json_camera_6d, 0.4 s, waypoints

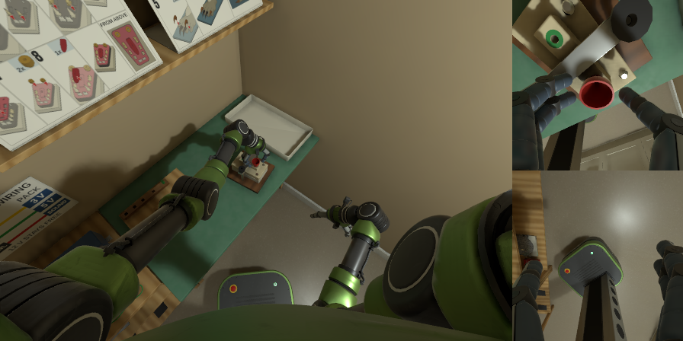R 304 218 873, 3 45 89, 89 40 -23, 126, tips 0 -75 146, 12 74 147, -12 74 147. L 0 -42 1003, 3 54 84, 97 -21 11, 51, tips 0 33 145, 12 -36 147, -12 -32 147. Base. Camera 970, 0 -51 -86
{"right": {"position": [0.304, 0.218, 0.873], "rotation": [0.458, -0.799, 0.390, 0.888, 0.395, -0.234], "gripper": 0.126, "thumb": [0.000, -0.075, 0.146], "index": [0.012, 0.074, 0.147], "middle": [-0.012, 0.074, 0.147]}, "left": {"position": [0.000, -0.042, 1.003], "rotation": [-0.238, -0.813, 0.532, 0.971, -0.214, 0.108], "gripper": 0.051, "thumb": [0.000, 0.033, 0.145], "index": [0.012, -0.036, 0.147], "middle": [-0.012, -0.032, 0.147]}, "base": [0.000, 0.000, 0.000]}

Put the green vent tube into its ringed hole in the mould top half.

{"right": {"position": [0.304, 0.218, 0.873], "rotation": [0.458, -0.799, 0.389, 0.888, 0.395, -0.234], "gripper": 0.126, "thumb": [0.000, -0.075, 0.146], "index": [0.012, 0.074, 0.147], "middle": [-0.012, 0.074, 0.147]}, "left": {"position": [-0.037, -0.057, 0.968], "rotation": [-0.264, -0.858, 0.439, 0.963, -0.261, 0.069], "gripper": 0.050, "thumb": [0.000, 0.033, 0.145], "index": [0.012, -0.034, 0.147], "middle": [-0.012, -0.032, 0.146]}, "base": [0.000, 0.000, 0.000]}
